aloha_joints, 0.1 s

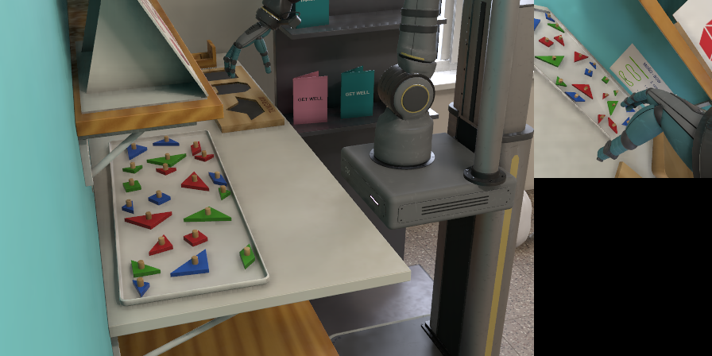R joints 4 -13 -39 116 22 47 -53, 364 -212 230, 0 0 -100, 100 -4 0, 77, tips 13 -6 104, 20 82 105, 5 85 105. Torso joints 510. Base. Camera 749 1346 736, -23 -87 -44, -96 27 -3
[0.069, -0.227, -0.682, 2.032, 0.376, 0.825, -0.927, 0.96, 0.013, -0.006, 0.104, 0.020, 0.082, 0.105, 0.005, 0.085, 0.105, 0.510, 0.000, 0.000, 0.000]

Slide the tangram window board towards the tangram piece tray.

[0.176, -0.236, -0.590, 2.112, 0.253, 0.645, -0.623, 0.83, 0.013, 0.000, 0.104, 0.020, 0.077, 0.105, 0.005, 0.080, 0.105, 0.510, 0.000, 0.000, 0.000]
